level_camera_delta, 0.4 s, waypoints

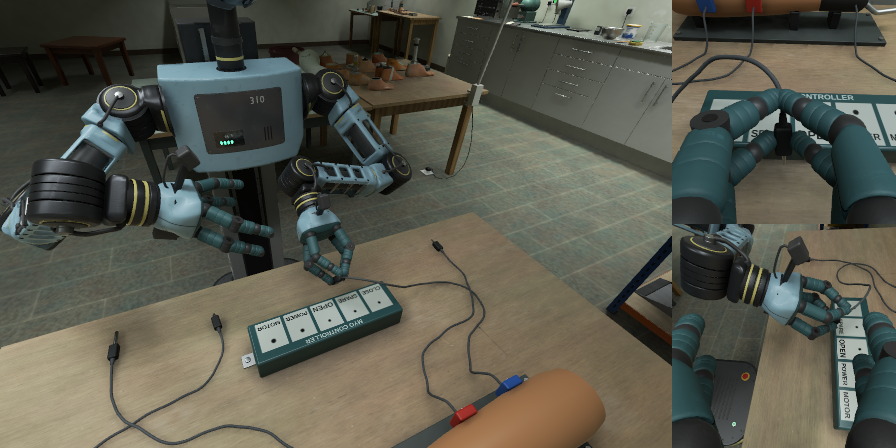R -137 315 413, 73 48 49, 52 9 -85, 112, tips 19 -66 131, 19 66 131, -19 66 131, -19 -66 131. L 15 442 408, 38 44 -81, -90 -1 -43, 0, tips 19 1 130, 19 -8 132, -19 -12 130, -19 12 130. Base. Camera 1345, 2 62 78, 100 -3 0

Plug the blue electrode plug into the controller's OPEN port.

R500500500500500500500 L477497460463502482501t500468474i500546455m500543463r500457464 B500500500
